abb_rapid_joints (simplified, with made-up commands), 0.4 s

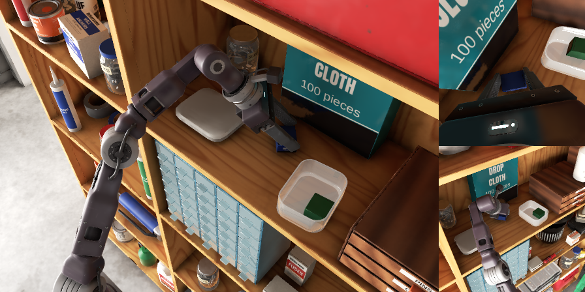R joints -17 36 -56 37 14 82 28, 612 -165 1331, 43 -48 -77, -74 -67 0, 59. Camera 60 -478 2027, 46 44 -77, 68 -73 -2
MoveAbsJ [-17.3,36.4,-56.4,36.5,13.8,81.7,28.2], v10, fine, tool0;
g_MoveTo 58.8;

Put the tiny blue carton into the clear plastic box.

MoveAbsJ [-19.3,35.3,-63.4,35.2,7.0,81.7,34.5], v200, fine, tool0;
g_MoveTo 56.2;
